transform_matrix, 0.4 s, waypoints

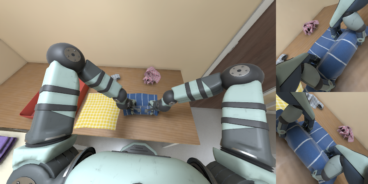R 402 -56 23, -24 12 -96, 96 19 -21, 45, tips 12 11 104, 17 70 105, 3 67 105, -11 63 102. L 399 60 24, -23 -12 -96, -97 11 22, 54, tips 13 -3 104, 17 -69 105, 3 -68 105, -11 -66 103. Base. Head 5 55. Camera 126 6 641, 57 5 -82, 9 -100 0
right matrix: -0.152 0.959 -0.238 0.402 0.975 0.185 0.122 -0.056 0.161 -0.214 -0.964 0.023; gripper: 0.045; thumb: 0.012 0.011 0.104; index: 0.017 0.070 0.105; middle: 0.003 0.067 0.105; ring: -0.011 0.063 0.102
left matrix: -0.078 -0.970 -0.232 0.399 -0.986 0.109 -0.124 0.060 0.146 0.219 -0.965 0.024; gripper: 0.054; thumb: 0.013 -0.003 0.104; index: 0.017 -0.069 0.105; middle: 0.003 -0.068 0.105; ring: -0.011 -0.066 0.103
base: 0.000 0.000 0.000
head: 0.088 0.961

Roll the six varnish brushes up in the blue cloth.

right matrix: -0.115 0.894 -0.433 0.403 0.975 0.184 0.121 -0.055 0.188 -0.409 -0.893 0.030; gripper: 0.030; thumb: 0.014 0.029 0.101; index: 0.017 0.060 0.104; middle: 0.003 0.061 0.104; ring: -0.011 0.061 0.102
left matrix: -0.044 -0.904 -0.426 0.400 -0.985 0.110 -0.131 0.059 0.165 0.414 -0.895 0.032; gripper: 0.039; thumb: 0.014 -0.024 0.103; index: 0.017 -0.061 0.105; middle: 0.004 -0.062 0.104; ring: -0.011 -0.063 0.102
